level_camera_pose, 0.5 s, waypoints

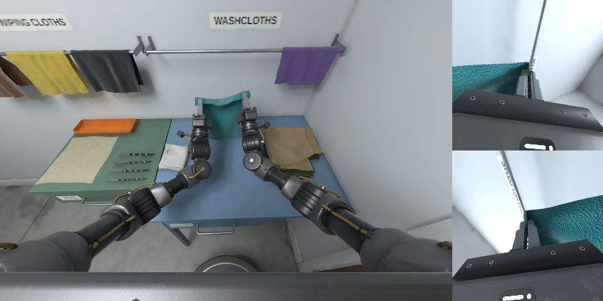R 77 388 618, -15 -51 85, -9 86 51, 4. L -108 400 592, -1 -51 86, 5 -86 -51, 3. Base. Head 0 50. Camera 1487, 0 77 64, 100 0 0
R519597405485449585491586551004 L473600398499449586505414449003 B500500500 E500500

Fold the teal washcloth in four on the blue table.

R519597405485449585491586551005 L473600398499448586505414449000
